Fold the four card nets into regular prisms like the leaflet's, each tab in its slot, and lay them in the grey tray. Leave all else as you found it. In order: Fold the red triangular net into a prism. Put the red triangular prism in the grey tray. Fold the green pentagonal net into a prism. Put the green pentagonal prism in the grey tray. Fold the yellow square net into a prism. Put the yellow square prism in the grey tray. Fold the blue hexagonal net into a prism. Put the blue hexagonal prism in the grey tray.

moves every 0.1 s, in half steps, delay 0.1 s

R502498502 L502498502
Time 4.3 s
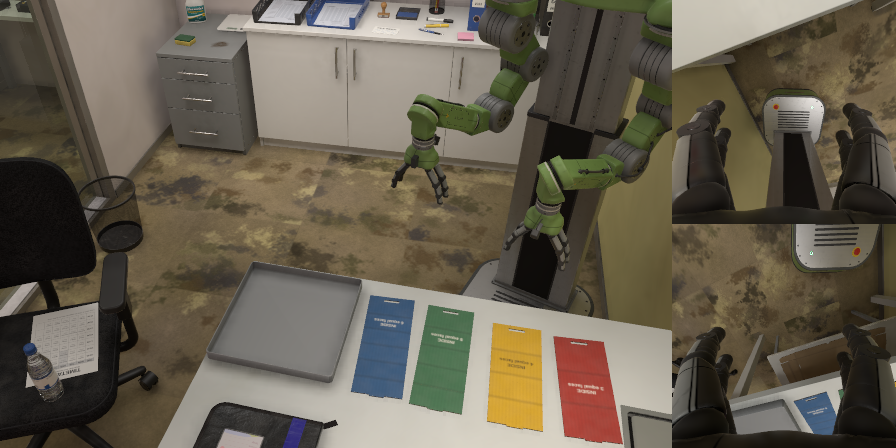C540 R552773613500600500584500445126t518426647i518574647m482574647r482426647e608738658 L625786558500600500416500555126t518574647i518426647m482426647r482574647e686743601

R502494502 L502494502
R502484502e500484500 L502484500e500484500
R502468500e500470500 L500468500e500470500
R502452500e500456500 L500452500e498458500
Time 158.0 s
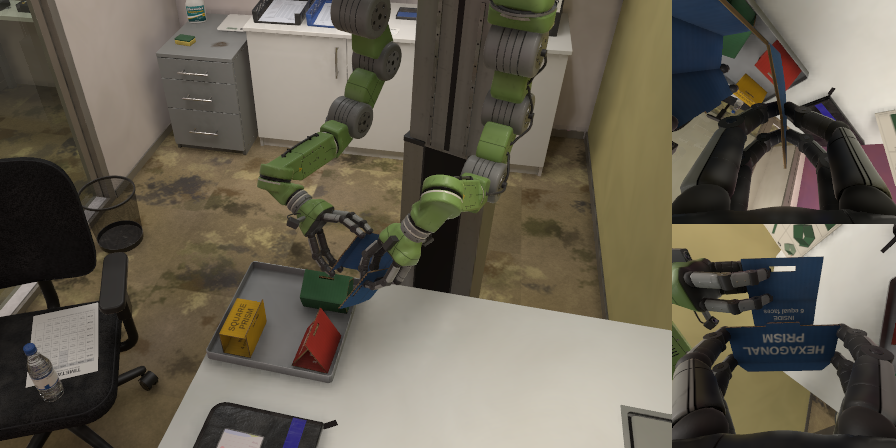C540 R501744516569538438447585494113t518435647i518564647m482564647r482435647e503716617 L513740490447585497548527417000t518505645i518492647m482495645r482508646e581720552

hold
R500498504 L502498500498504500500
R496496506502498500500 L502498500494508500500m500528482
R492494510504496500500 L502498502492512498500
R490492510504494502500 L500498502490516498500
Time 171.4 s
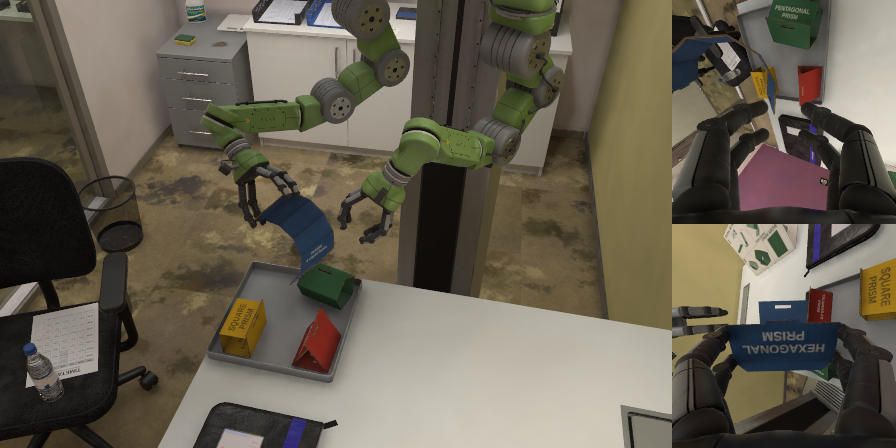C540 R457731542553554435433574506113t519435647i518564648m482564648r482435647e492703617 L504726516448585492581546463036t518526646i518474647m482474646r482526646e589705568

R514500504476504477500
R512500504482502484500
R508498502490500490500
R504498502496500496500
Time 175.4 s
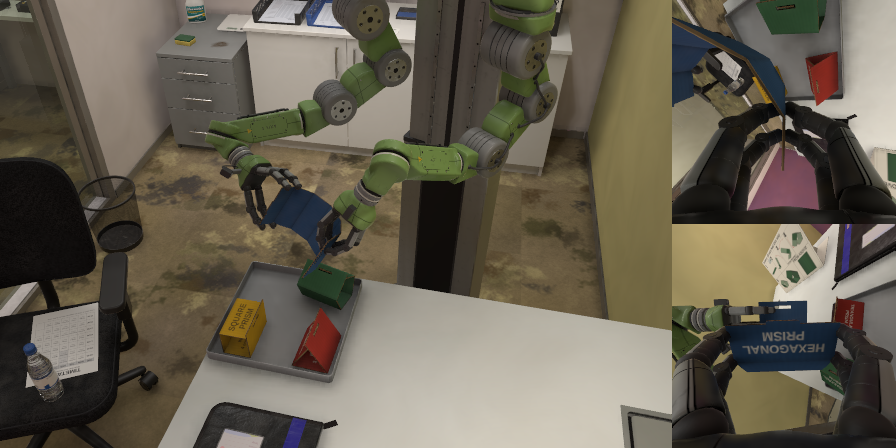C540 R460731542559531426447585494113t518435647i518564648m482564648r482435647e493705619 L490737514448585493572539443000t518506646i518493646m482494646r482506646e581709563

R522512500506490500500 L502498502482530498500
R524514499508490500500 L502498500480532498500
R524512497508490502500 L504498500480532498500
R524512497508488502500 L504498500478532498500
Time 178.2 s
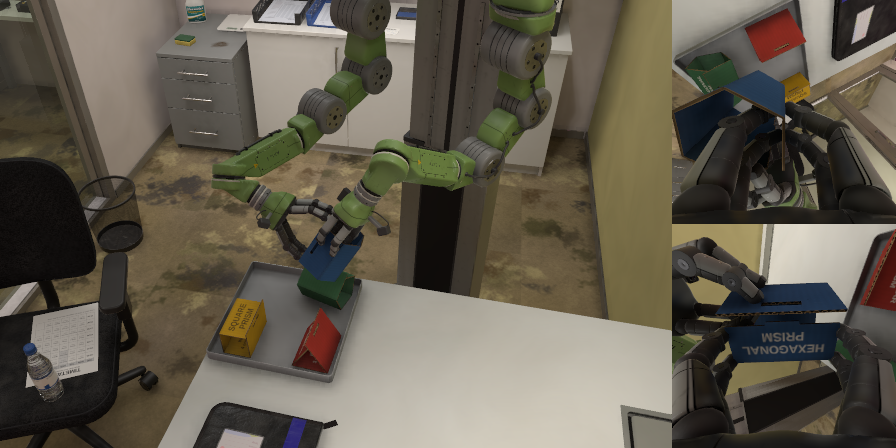C540 R483744529582549470447585493113t518434647i518563648m482564648r482435647e486701602 L490737514448585493449462423000t518506646i518493646m482494646r482506646e579715562

R504500496i499460501m499458501r499550500 L504498502494508500500
R502500500502498500500i499460501m499459501r499550499
hold
hold
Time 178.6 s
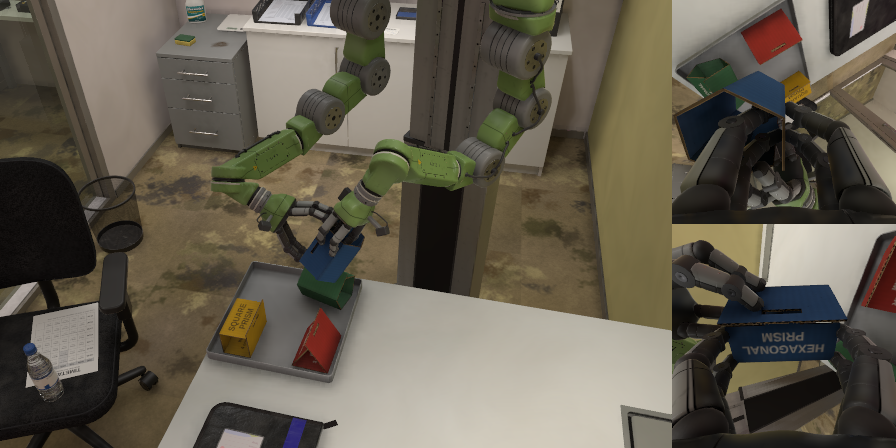C540 R483744527582549472447585493113t519434647i518563648m482564648r482435647e485701600 L490737514448585492444459428000t518506646i518493646m482494646r482506646e579715562

R502500502
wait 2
R500498498502498500500 L502496500498504500500
R500498494504496500500 L502496500496506500500
R500498492 L502496502496508500500
R500500494 L502498502496508500500
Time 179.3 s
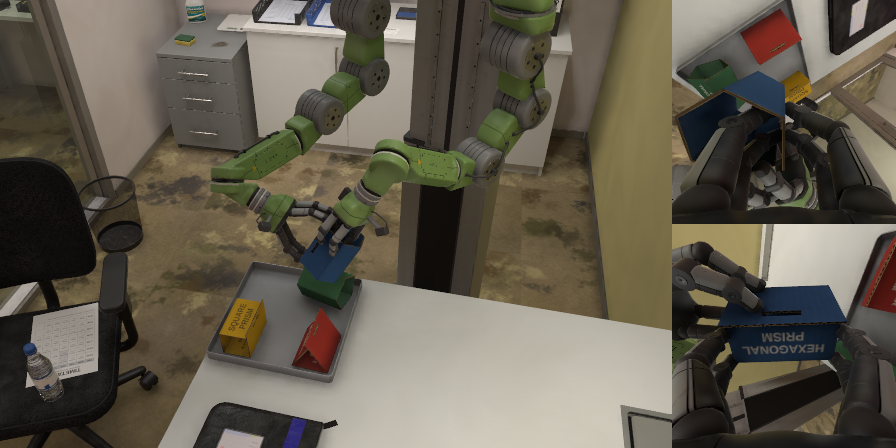C540 R483744527583549473447585493113t519434647i518563648m482564648r482435647e484700599 L490737514448585492443459429000t518506646i518493646m482494646r482506646e579715562

R500498496502498500500 L504496502494508500500
R500498496 L504496502494508500500
R500498494502498502500 L504496502494510500500
R500498494504498502500 L504498502496510500500
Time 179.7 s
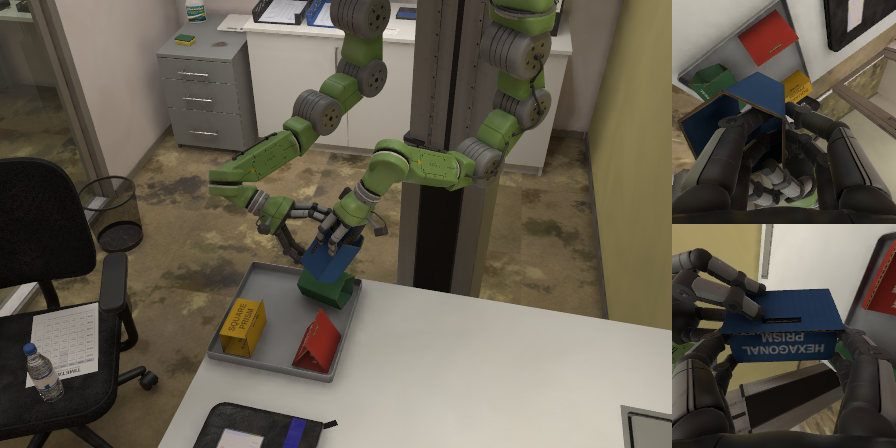C540 R483744525583549475447585493113t518434647i518563648m482564648r482435647e483700597 L490737514448585492439457433000t518506646i518493646m482494646r482507646e579715562

Ri499461501m499459501r499550499
hold
R502500502 L504496504502498500500i500533478m500528481r500466478
R504500506500502500500 L504496504504494500500
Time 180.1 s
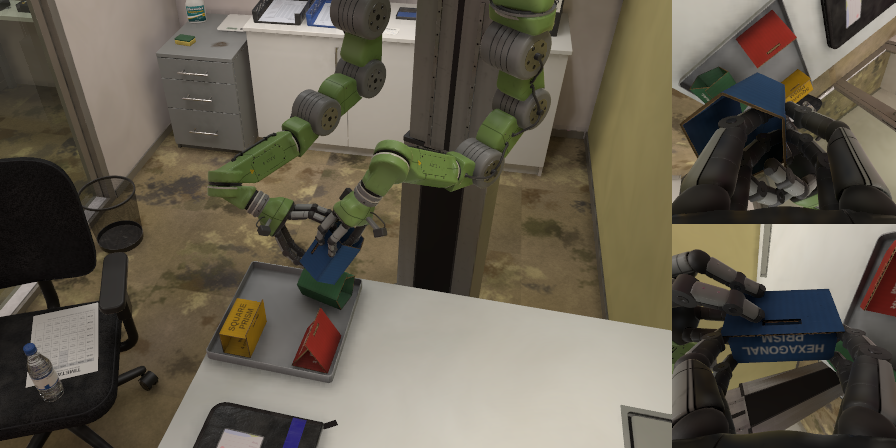C540 R483744525583550476447584493113t518434647i518563648m482564648r482435647e482699596 L490737513448585493437456436000t519506646i518493646m482495645r482508646e579715561

hold
R502500504i499460501m499459501r499550499
Ri499460501m499459501r499550499
Ri499461501m499459501r499550499
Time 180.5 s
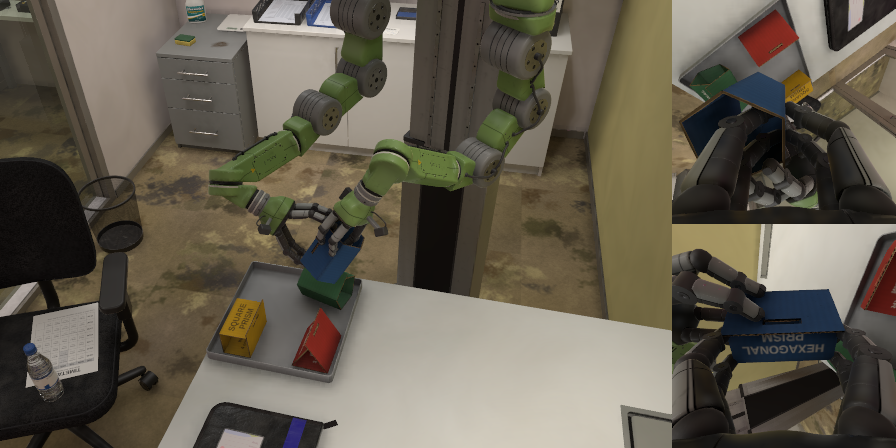C540 R483744525583550475447584493113t518434647i518563648m482564648r482435647e483699597 L490737514448585493439457434000t519506646i518493646m482494645r482507646e579715562

Ri499461501m499459501r499550499
Ri499461501m499459501r499550499
Ri499461501m499459501r499550499
Ri499461501m499459501r499550499
Ri499461501m499459501r499550499 Lt500484491i500526485m500523487r500473484
Ri499461501m499459501r499550499 Lt500494497i500509496m500508496r500490496
R502500502i499461501m499459501r499550499 Lt500501500i500499500m500499500r500501500
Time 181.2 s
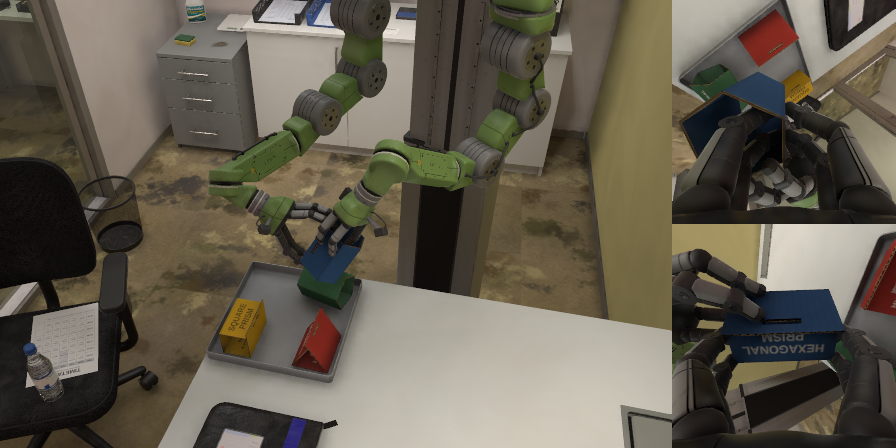C540 R483744525583550475447584493113t518434647i518563648m482564648r482435647e483699597 L490737514448585493439457434000t519506646i518493646m482494646r482507646e579715562

Rt501525503i499461501m499459501r499550499 Lt500501500i500499500
Ri499461501m499459501r499550499 Lt500502500i500499500m500499500r500502500
Ri499460501m499459501r499550499 L502498502t500502499i500499499m500499499r500502499
Ri499460501m499459501r499550499 Lt500506500i500496499m500495499r500506499
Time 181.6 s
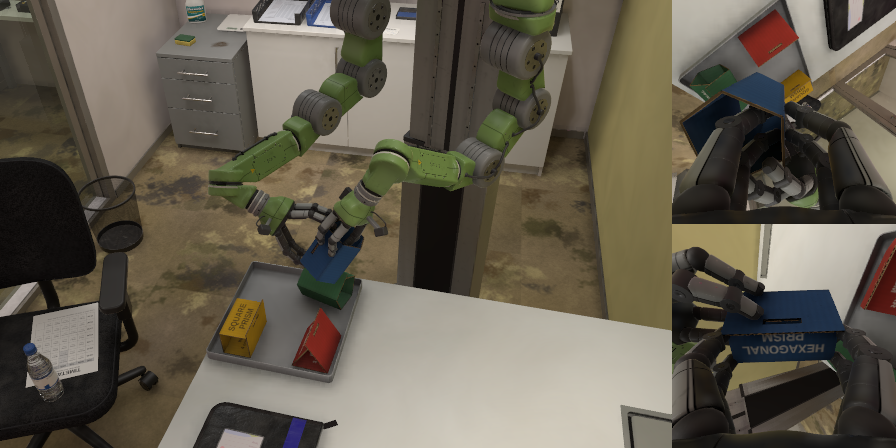C540 R483744525583550475447584493113t519434647i518563648m482564648r482435647e483699597 L490737514448585493439457434002t519507646i518490647m482491646r482509647e579715561

Ri499460501m499458501r499550499 Lt500507501i500494499m500493500r500506500
Li500494499
Lt500503501i500497500r500503501
Lt500502500
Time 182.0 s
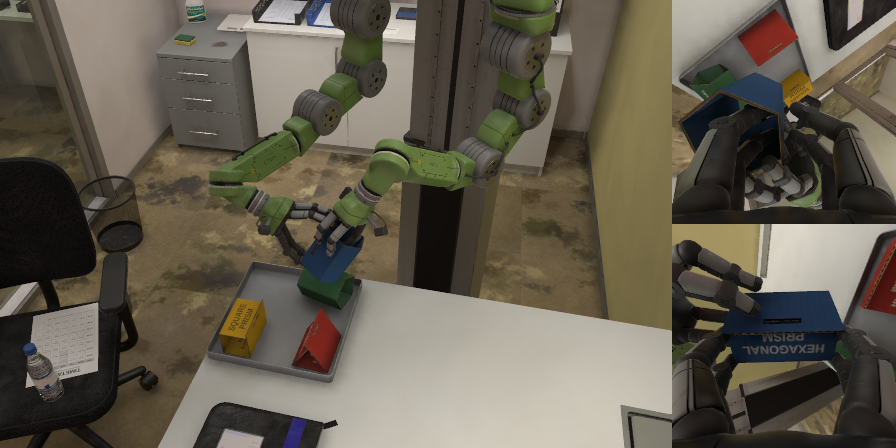C540 R483744525583550476447584493113t519435647i518564648m482564648r482435647e483699597 L490737514448585493439457434014t519514646i518485646m482486646r482514646e579715561

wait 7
Lt500506500i500494500m500494500r500507500
Lt500512500i500489500m500488500r500512500
Lt500513500i500487500m500486500r500514500
Lt500509500
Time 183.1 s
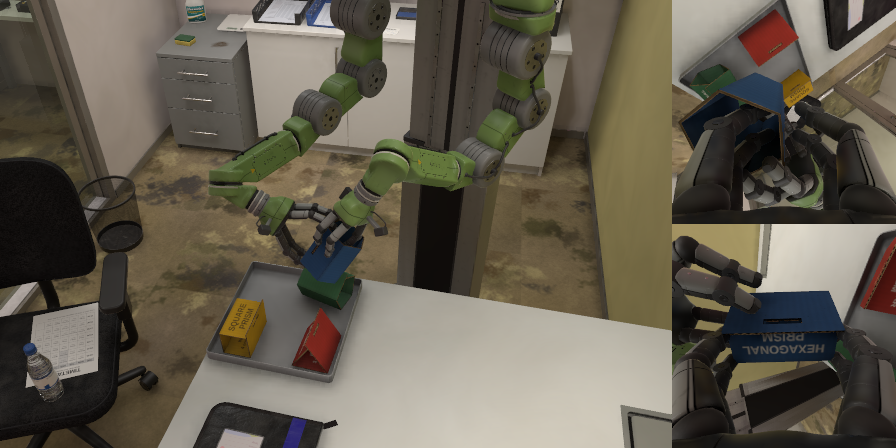C540 R483744525583550476447584493113t519435647i518564648m482564648r482435647e483699597 L490737514448585493439457434026t519521646i518479646m482480646r482520647e579715561

hold
hold
L504498502
L506494500
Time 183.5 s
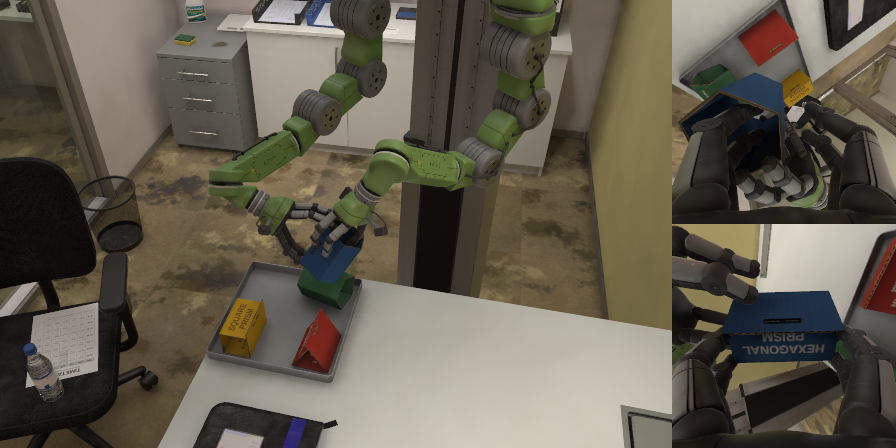C540 R483744525583550476447584493113t519435647i518564648m482564648r482435647e483699597 L490737514448585493439457434044t519530647i518470646m482470646r482530647e579715561

L512486500
L518476502
L526464503
L532452505
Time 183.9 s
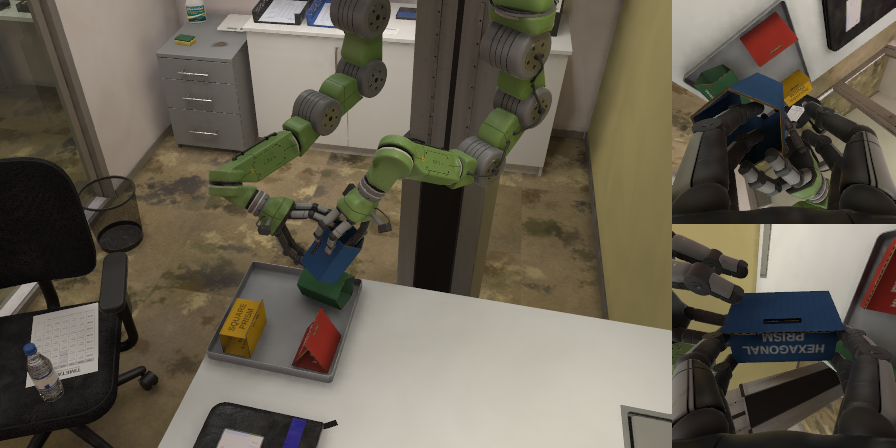C540 R483744525583550476447584493113t519435647i518564648m482564648r482435647e483699597 L493734514448585493439457434044t519530647i518470646m482469646r482530647e580714562

Re500510500 L538444507
L540440507
L546444501
L556452489
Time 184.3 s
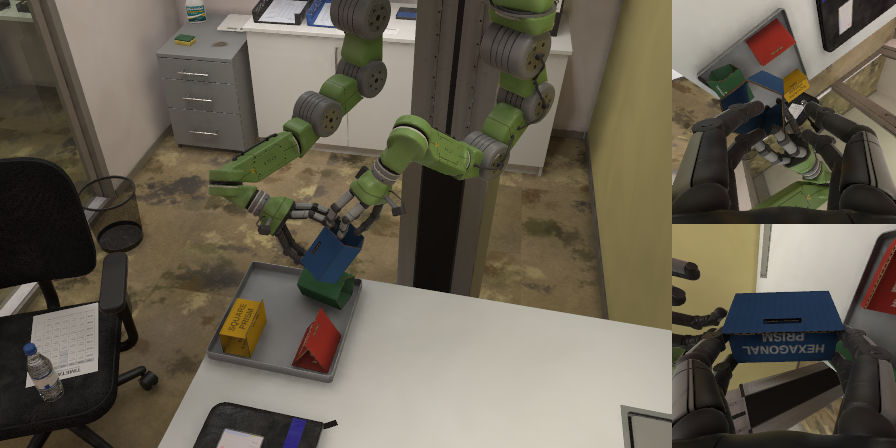C540 R483744525583550476447584493113t519435647i518564648m482564648r482435647e483701597 L500723515447585492439456434044t519530647i518470646m482469646r482530647e582711563

L567470473
L571492458
L575506450
L575510446
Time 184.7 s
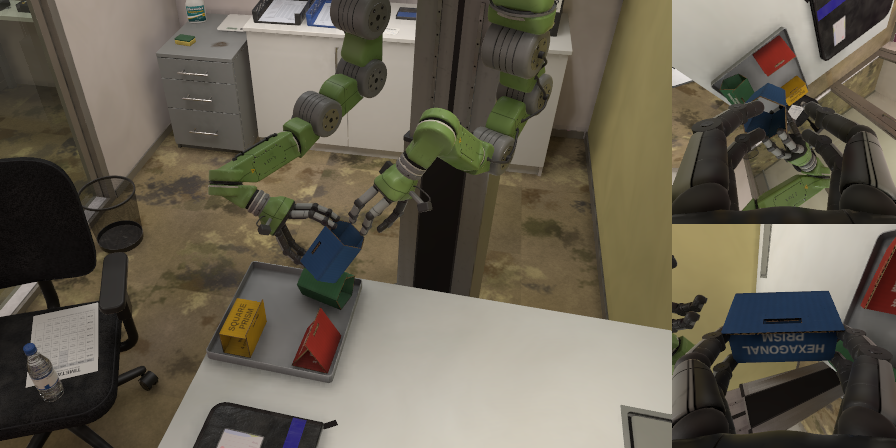C540 R483744525583550476447584493113t519435647i518564648m482564648r482435647e483701597 L513718508447585493439456434044t519530647i518470646m482469646r482530647e585708563

L575508448
L573510448
L567508453
L555506463
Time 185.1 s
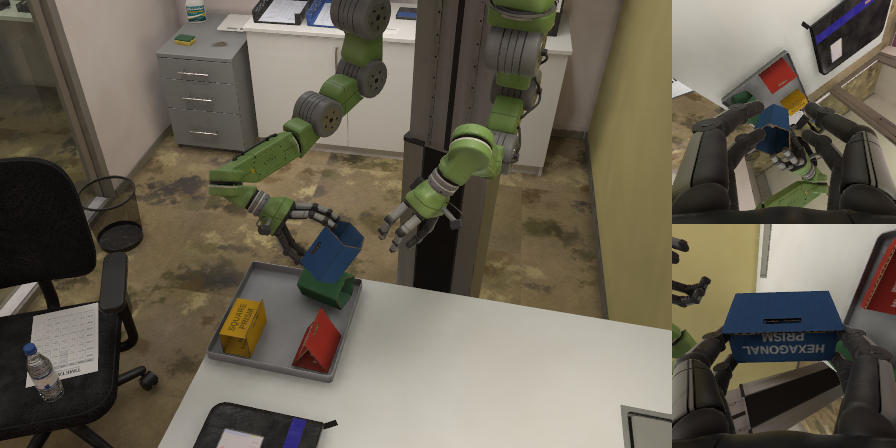C540 R483744525583550476447584493113t519435647i518564648m482564648r482435647e483701597 L529720497447585493439457434044t519530647i518470646m482469646r482530647e588708562

L537504477
L516502490
hold
L500498502
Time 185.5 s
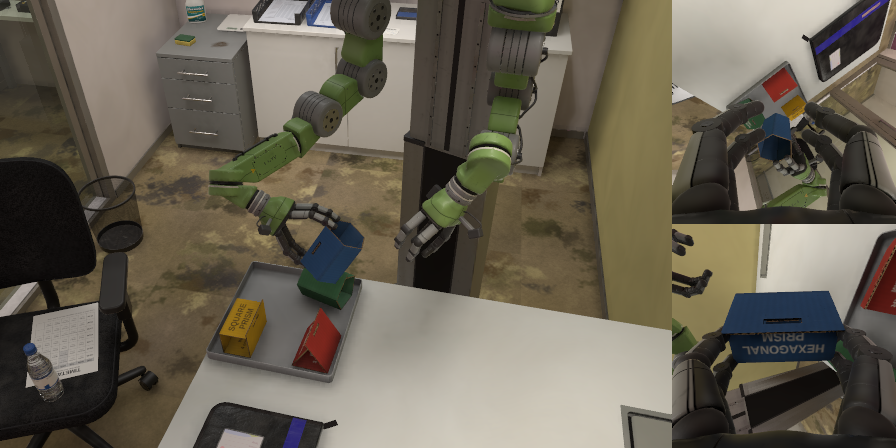C540 R483744525583550476447584493113t519435647i518564648m482564648r482435647e483701597 L535721493447585493439457434044t519530647i518470646m482469646r482530647e589707560

hold
R498502504498498502500 L502498502t500506500i500494500m500494500r500506500
R494506506494494508500 Lt500511500i500488500m500489500r500511500
R488514510490490516500 Lt500516500i500484500m500484500r500516500
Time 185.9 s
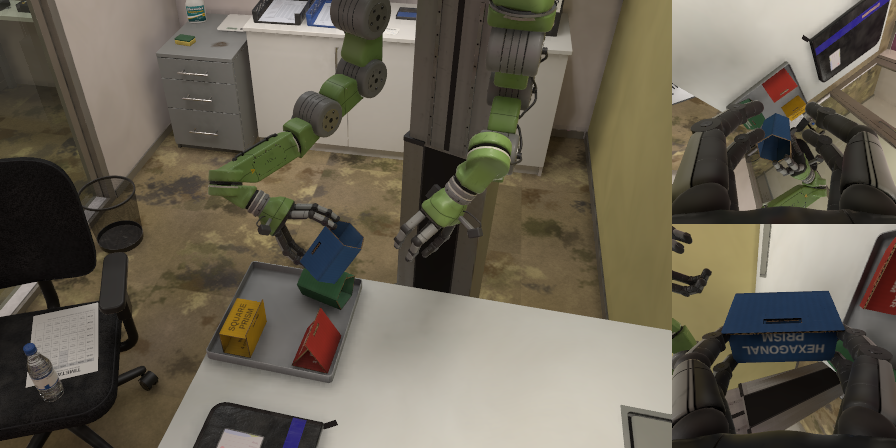C540 R483744526583551476446584492113t519435647i518564648m482564648r482435647e483701597 L535721493448585493439457434049t519533647i518468646m482467646r482533647e589707560

R484518512487484524500 Lt500518500i500482500m500482500r500518500
R480524514485482526500 Lt500518500i500481500m500481500r500519500
R480524514483480528500 Lt500517500i500481500m500481500r500519500
R478524516483480528500 Lt500518500i500481500m500481500r500519500
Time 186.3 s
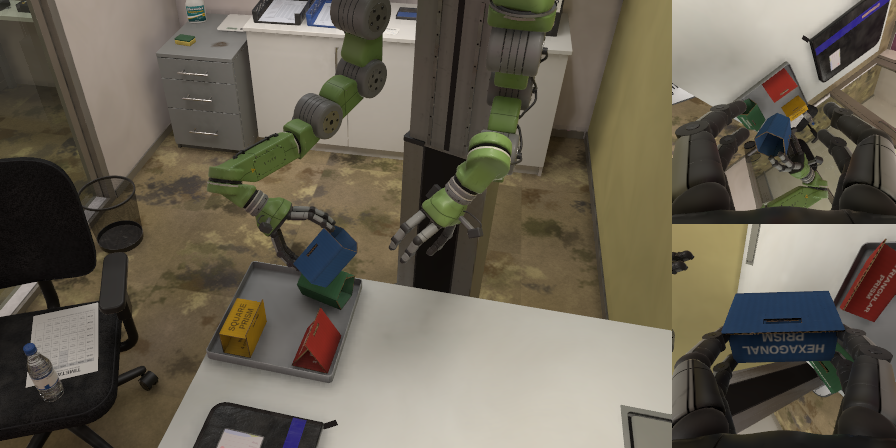C540 R479749528576561479435573478113t519435647i518564648m482564648r482435647e483702597 L535721493448585493439457434092t519554647i518447647m482446647r482553647e589707560

R478522516485480528500 Lt500517500i500482500m500483500r500518499
R478522516485478528500 Lt500510500i500488500
R476522515485478528500 Lt500505500
R474520515487478528500 Lt500502500r500501500
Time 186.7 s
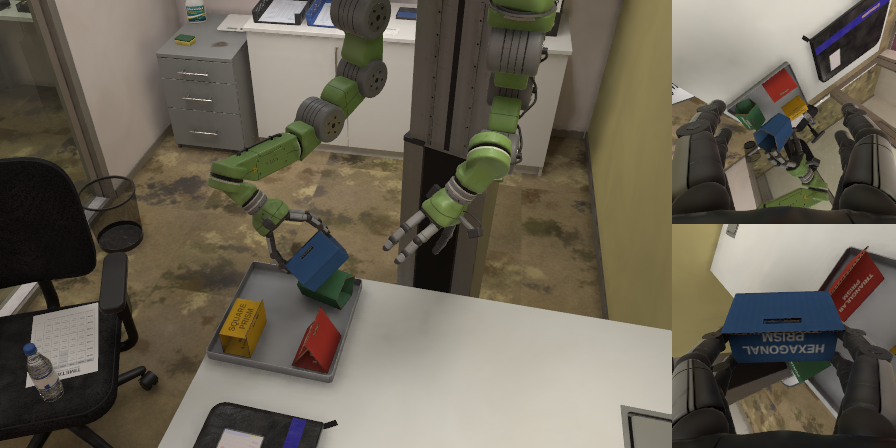C540 R473754530566573483427556460113t519435647i518564648m482564648r482435647e484705598 L535721493448585493439457434126t519573647i518426647m482427647r482574646e589707560

R474518517487476526500 Lt500501500
R474516517489476526500
R472516517489476526500
R470514517491474526500
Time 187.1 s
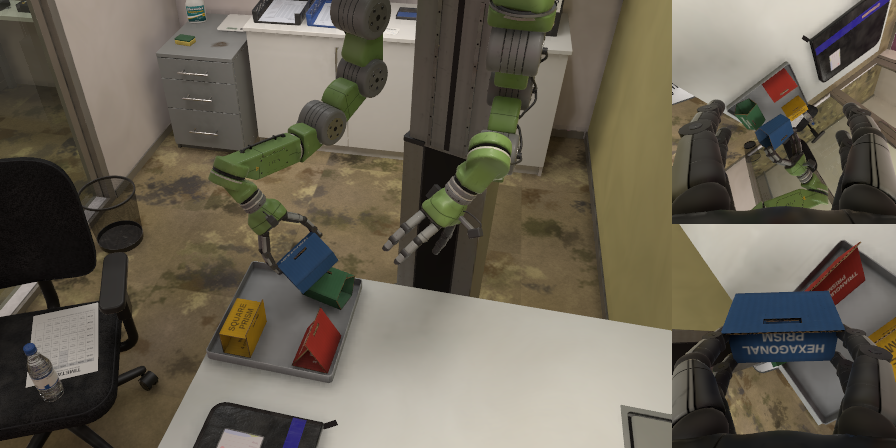C540 R467759534554583486427538444113t519435647i518564648m482564648r482435647e485709599 L535721493448585493439457434126t519574647i518426647m482426647r482574646e589707560

R470512517491474526500
R470510517493474526500
R468508517493472526500
R468506519495472526500
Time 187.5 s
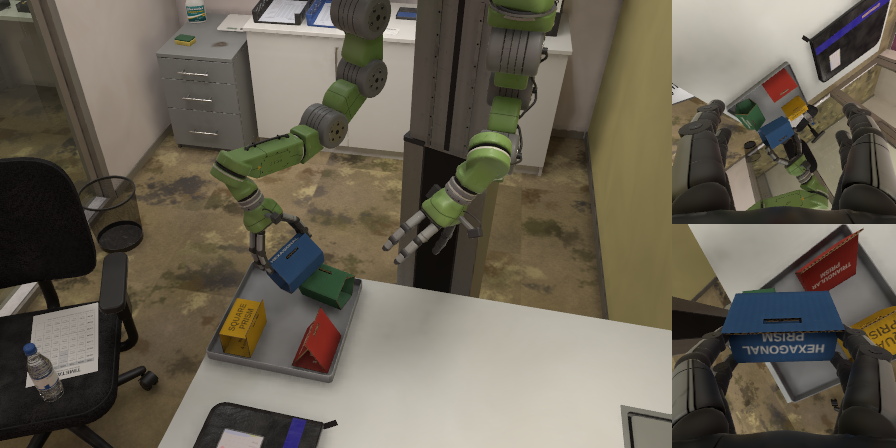C540 R460762537541591490434522429113t519435647i518564648m482564648r482435647e486711600 L535721493448585493439457434126t519574647i518426647m482426647r482574646e589707560

R468506519495472524500
R468504519497472524500
R466502521497472524500
R466500521499472524500
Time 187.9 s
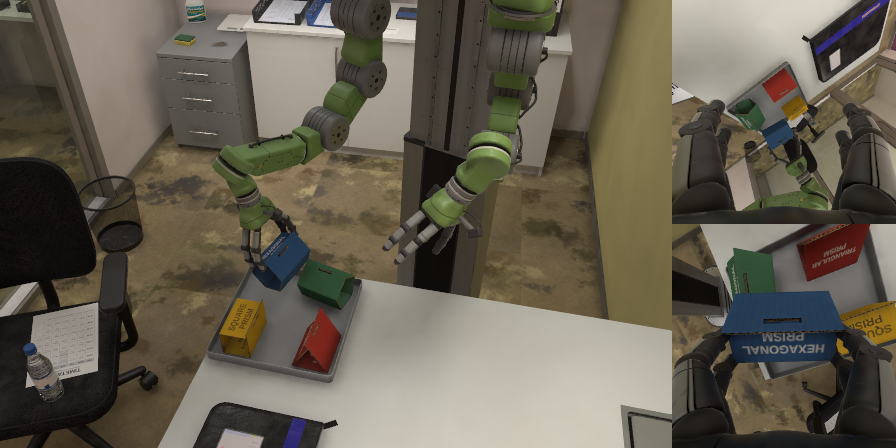C540 R453763541527596494447509416113t519435647i518564648m482564648r482435647e487714601 L535721493448585493439457434126t519574647i518426647m482426647r482574646e589707560

R464500521501470524500
R464502519501470524500
R466506521501470524500
R472522519500476520500
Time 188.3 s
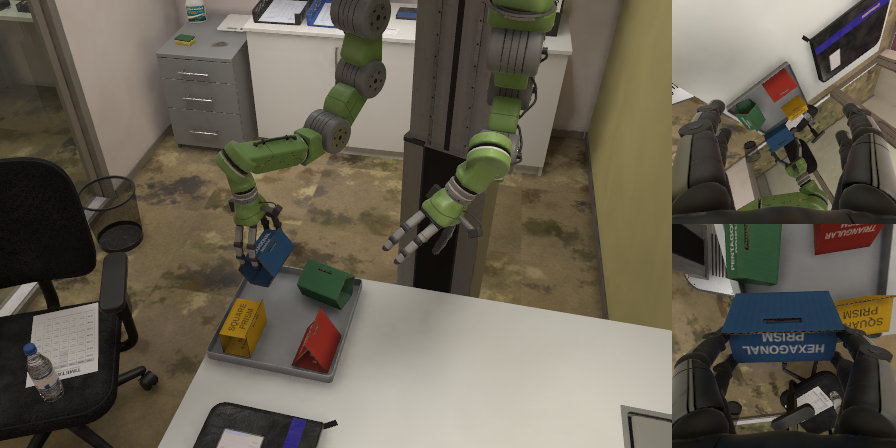C540 R444764545511599498465502406113t519435647i518564648m482564648r482435647e488717602 L535721493448585493439457434126t519574647i518426647m482426647r482574646e589707560

R480546514500484514500
R490558508500492508500
R496550504500496504500
R502532502
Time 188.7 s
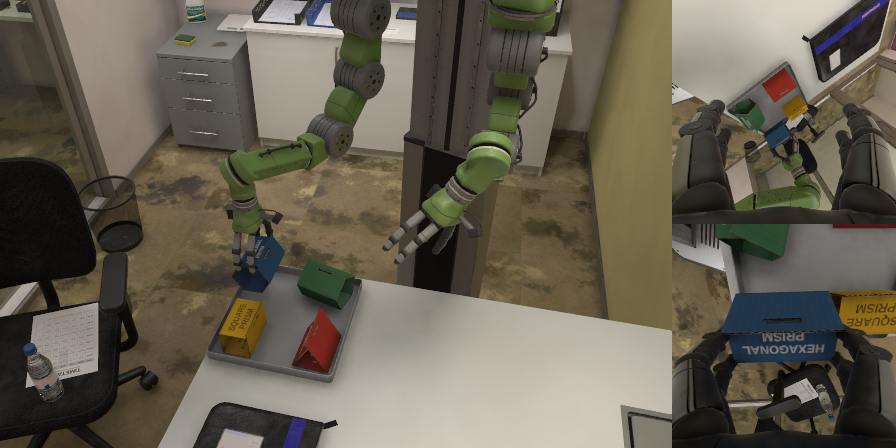C540 R440773547503600499475500403113t519435647i518564648m482564648r482435647e490721604 L535721493448585493439457434126t519574647i518426647m482426647r482574646e589707560

R502514500500500502500
hold
hold
hold
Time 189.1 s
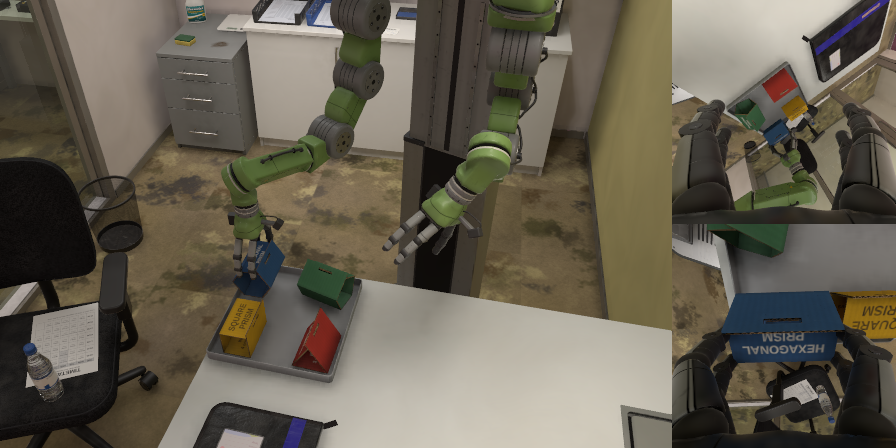C540 R440776547502600499475499403113t519435647i518564648m482564648r482435647e490722605 L535721493448585493439457434126t519574647i518426647m482426647r482574646e589707560

hold
R500510502
R500522502
R502536500
R502544498
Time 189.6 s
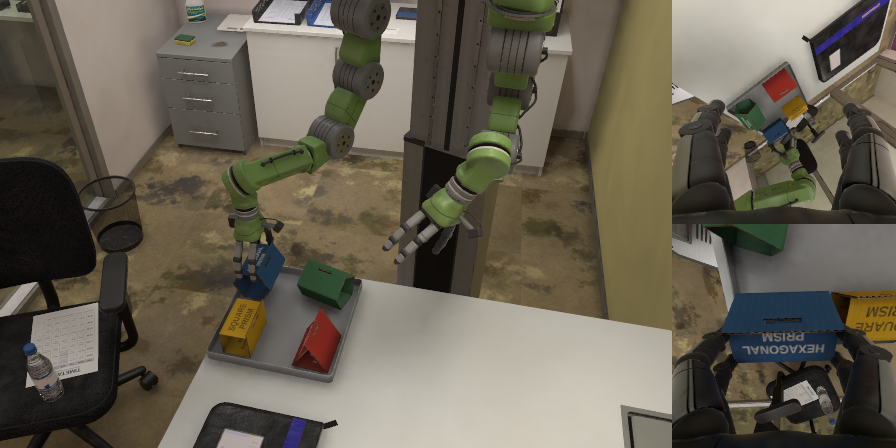C540 R440779547502600499475499403113t519435647i518564648m482564648r482435647e490723605 L535721493448585493439457434126t519574647i518426647m482426647r482574646e589707560

R502542500t499525503
R502532500
R502520502500500500500
R502512502
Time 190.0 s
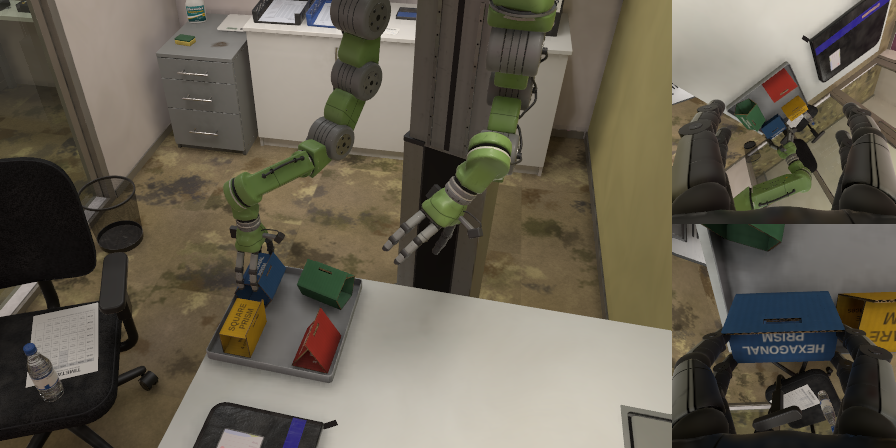C540 R440787546503600499475500403113t518435647i518564648m482564648r482435647e490724605 L535721493448585493439457434126t519574647i518426647m482426647r482574646e589707560

hold
R502504502
hold
hold
hold
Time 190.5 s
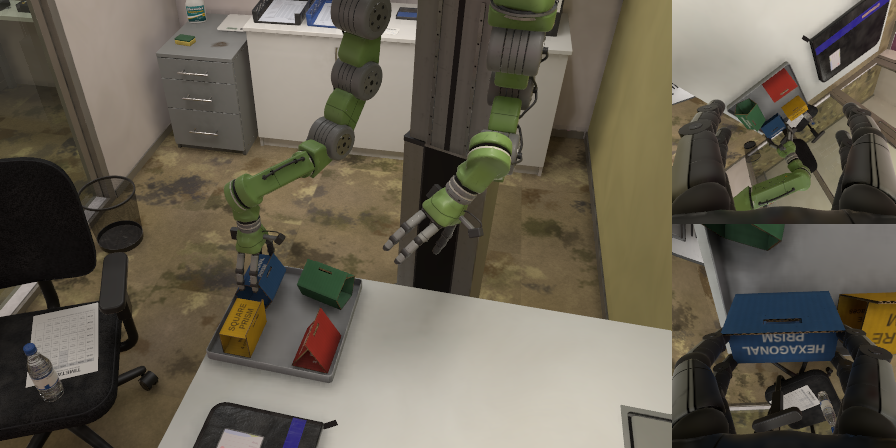C540 R440788547503600499475499403113t518435647i518564648m482564648r482435647e490724604 L535721493448585493439457434126t519574647i518426647m482426647r482574646e589707560

hold
L498500502
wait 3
Rt500512502i500480503m500479503r500525503
Rt500499500i500500501m500500501r500500501
Ri500501500m500501500r500499500
Rt500499500i500501500m500501500r500499500
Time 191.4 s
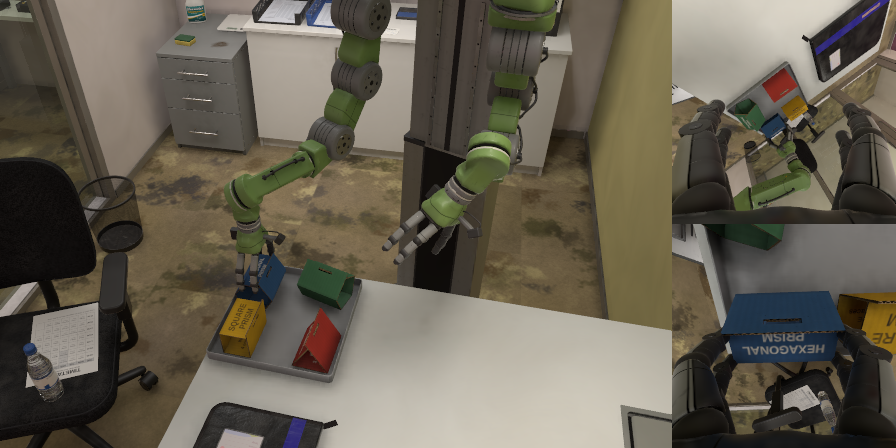C540 R440788547502600499475499403115t518434647i518565648m482565648r482435647e490724604 L535721493448585493439457434126t519574647i518426647m482426647r482574646e589707560

Rt500499500i500501500m500501500r500499500
Rt500498500i500502500m500502500r500498500
Rt500493500i500506500m500506500r500494500 L502498502
Rt501494500i500506500
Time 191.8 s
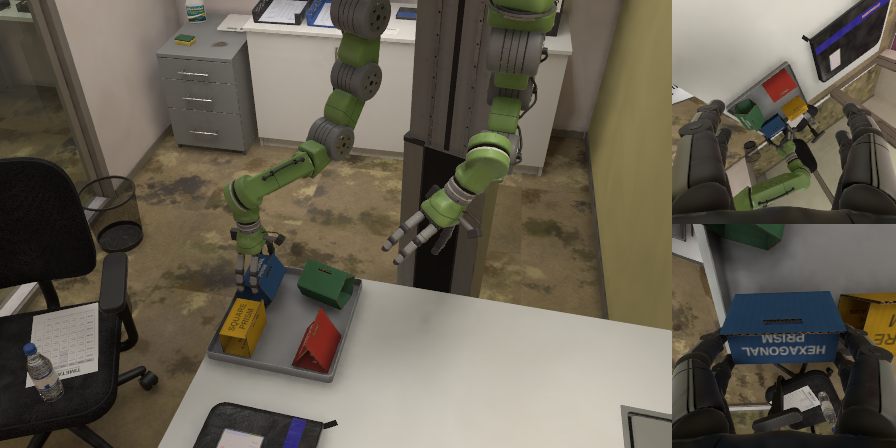C540 R440788547503600499475500403120t518431647i518567647m482567647r482432647e490724604 L534721493448585493439457434126t519574647i518426647m482426647r482574646e589707560

Rt501496500
Rt501500500i500502500m500502500r500499500
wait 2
R500494500
R500486502
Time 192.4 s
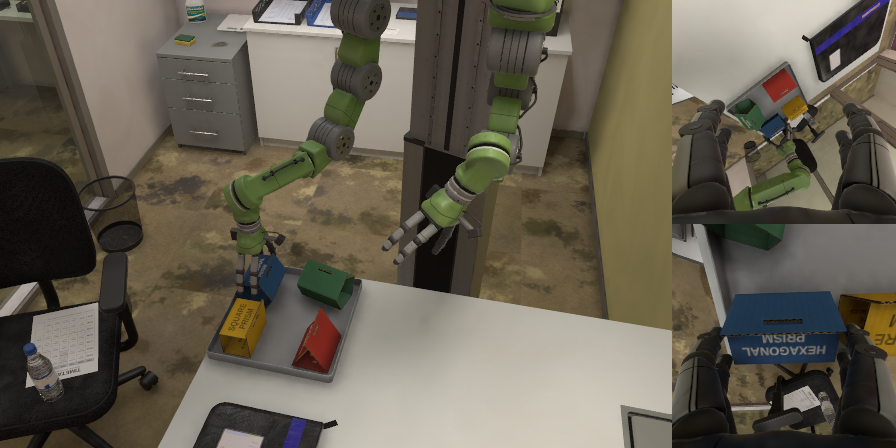C540 R440788547503600499475500403126t519426647i518574647m482574647r482426647e490724604 L534721493448585493439457434126t519574647i518426647m482426647r482574646e589707560

R500476502
R502470502
R502458502
R500444502
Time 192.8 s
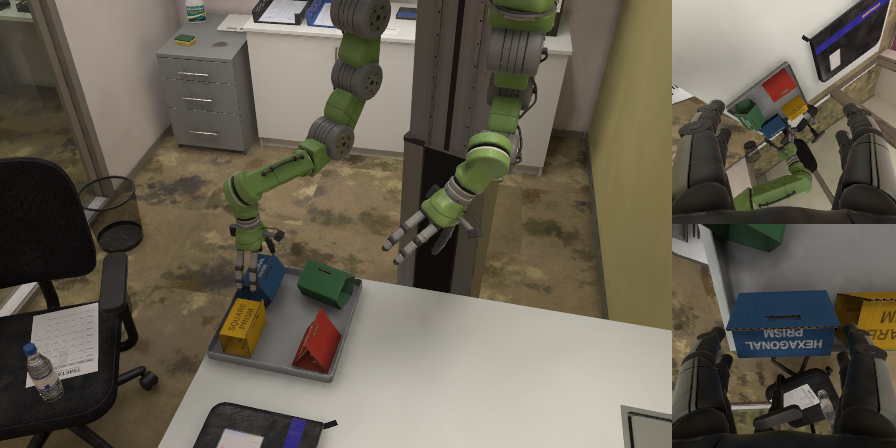C540 R440784547503600499475500403126t519426647i518574647m482574647r482426647e490723605 L534721493448585493439457434126t519574647i518426647m482426647r482574646e589707560

R500438500
R500444500
R500462500
R502482502
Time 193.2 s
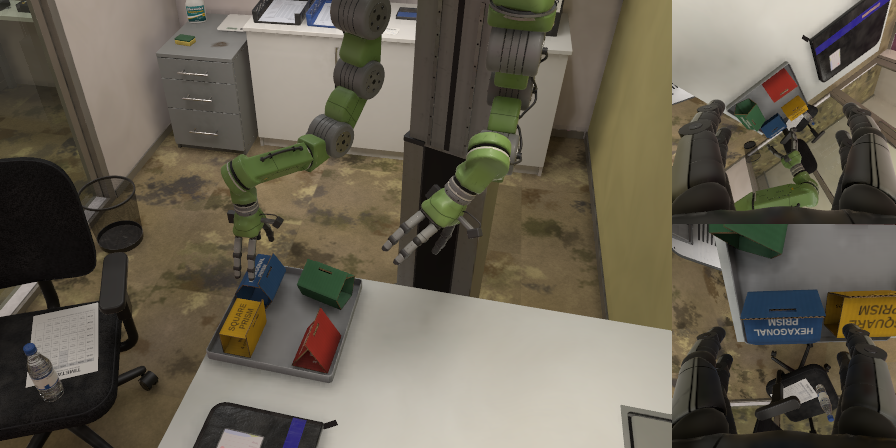C540 R440773546502600499475499403126t519426647i518574647m482574647r482426647e490721604 L534721493448585493439457434126t519574647i518426647m482426647r482574646e589707560

R502496502
hold
hold
hold
hold
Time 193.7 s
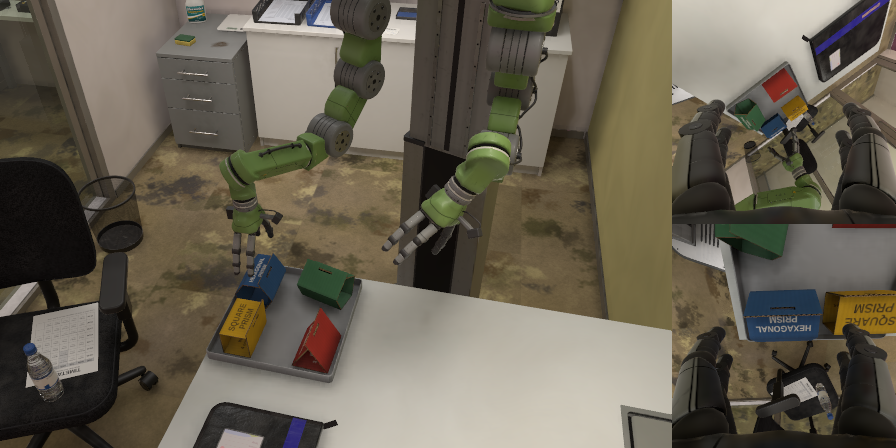C540 R440771547503600499475500403126t519426647i518574647m482574647r482426647e490721604 L534721493448585493439457434126t519574647i518426647m482426647r482574646e589707560

L504498502
hold
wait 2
R522498500
R546500501
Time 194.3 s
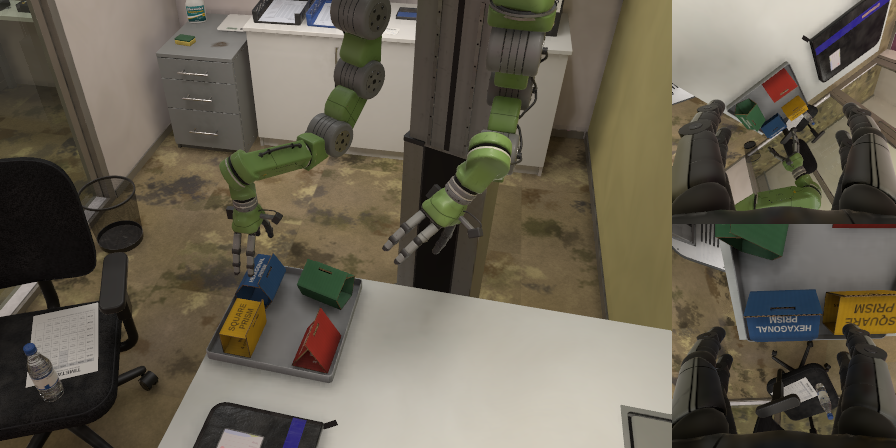C540 R440771547503600499475500403126t519426647i518574647m482574647r482426647e490721604 L535721493448585493439457434126t519574647i518426647m482426647r482574646e589707560

R570502500
R586500498500498502500
R594502498
R596502498500500502500
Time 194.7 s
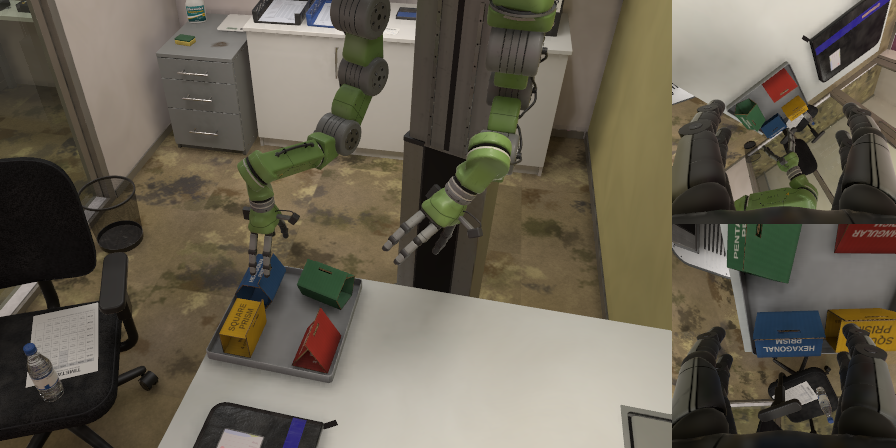C540 R453771546502600499476500403126t519426647i518574647m482574647r482426647e497722608 L535721493448585493439457434126t519574647i518426647m482426647r482574646e589707560

R594502498
R592504498502500500500
R584514498
R574526498 L500500502
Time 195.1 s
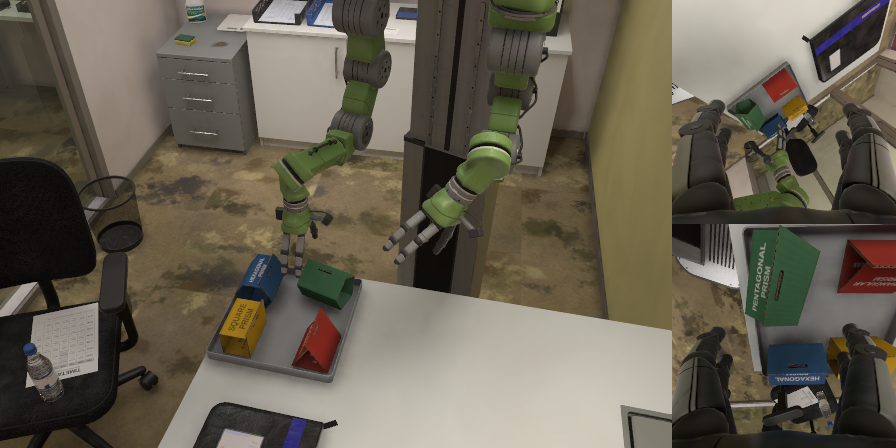C540 R472772546500600500476500403126t519426647i518574647m482574647r482426647e505723614 L535721493448585493439457434126t519574647i518426647m482426647r482574646e589707560

R550540499500500500500
R526550501
R508554502
R502554502
